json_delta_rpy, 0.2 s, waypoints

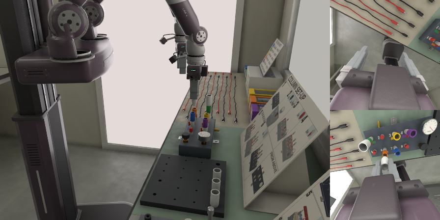R 464 -48 946, 0 0 -100, -28 -96 0, 22. L 444 220 984, 0 0 -100, 0 -100 0, 94. Base. Camera 294 -1039 1297, 5 92 -38, 100 -6 -1

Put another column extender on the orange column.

{"right": {"position": {"x": 0.0, "y": -0.2, "z": -12.3}, "rotation": {"roll": 0.0, "pitch": -0.2, "yaw": 0.0}, "grip": 0.20}, "left": {"position": {"x": 0.2, "y": -0.2, "z": -0.1}}}
